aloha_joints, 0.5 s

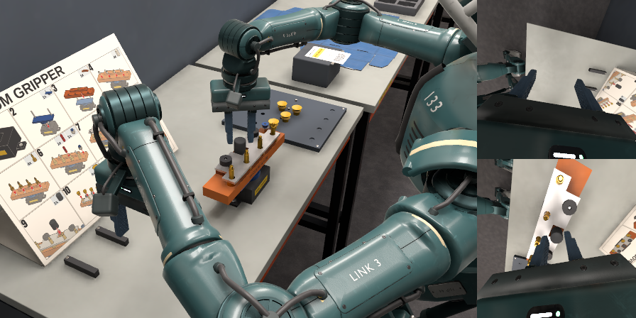R joints 91 12 -83 84 -89 98 128, 469 0 118, 0 0 -100, 83 55 0, 31. L joints 91 67 -72 102 93 -108 -56, 435 362 171, 1 1 -100, 100 -2 1, 76. Torso joints 254. Base. Camera 76 758 699, 37 -71 -60, -89 -46 0
[1.583, 1.170, -1.257, 1.773, 1.623, -1.887, -0.981, 0.69, 1.591, 0.215, -1.440, 1.461, -1.561, 1.708, 2.232, 0.28, 0.254, 0.000, 0.000, 0.000]

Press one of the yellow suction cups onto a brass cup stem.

[1.583, 1.169, -1.257, 1.773, 1.623, -1.887, -0.981, 0.69, 1.606, 0.292, -1.417, 1.506, -1.544, 1.738, 1.632, 0.35, 0.254, 0.000, 0.000, 0.000]
